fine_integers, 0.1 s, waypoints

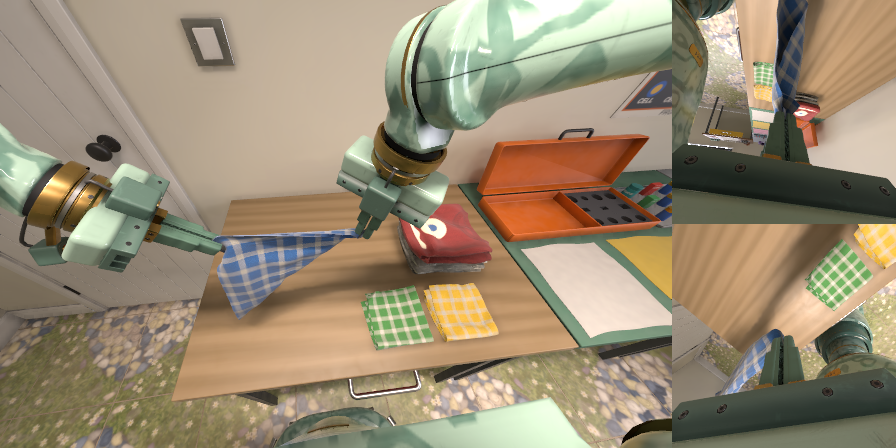R 366 -85 1094, 14 17 -98, -58 -79 -22, 2. L 367 137 1094, 5 -67 -74, 100 1 6, 2. Base. Head -8 48. Camera 155 -11 1346, 66 -9 -74, -14 -99 0
36560,-8526,109432,-27848,9174,-1146,238,36689,13666,109399,17886,17618,-6186,207,0,0,0,-1386,8365

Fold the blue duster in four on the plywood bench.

36641,-8611,109488,-27904,9229,-1201,0,36791,14007,109332,16599,16440,-7612,0,-3,-3,-1,-1496,8463
